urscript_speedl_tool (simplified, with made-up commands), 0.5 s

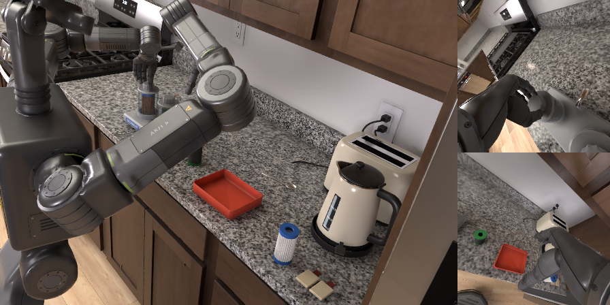R -5 431 1054, 0 100 0, 85 0 52, 96, tips 15 -12 123, 21 106 124, 4 106 125, -13 107 122, -28 104 102. L -229 613 1482, 0 100 0, 31 0 -95, 32, tips 15 -24 124, 21 -71 126, 4 -71 126, -12 -63 122, -27 -65 109. Base. Camera 1702, 6 51 86, 99 -11 0

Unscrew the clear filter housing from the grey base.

right: speedl(in_tool([0.000, 0.001, 0.000, 0.00, 0.00, 0.00]), a=5)
right: rq_move(0)
right: set_thumb([0.000, 0.000, 0.000])
right: set_index([0.000, 0.000, 0.000])
right: set_middle([0.000, 0.000, 0.000])
right: set_ring([0.000, 0.000, 0.000])
right: set_little([0.000, 0.000, 0.000])
left: speedl(in_tool([0.000, -0.005, -0.001, -0.01, 0.00, -1.78]), a=5)
left: rq_move(210)
left: set_thumb([0.000, 0.000, 0.000])
left: set_index([0.000, 0.000, 0.000])
left: set_middle([0.000, 0.000, 0.000])
left: set_ring([0.000, 0.000, 0.000])
left: set_little([0.000, 0.000, 0.000])
set_base([0.000, 0.000, 0.000])
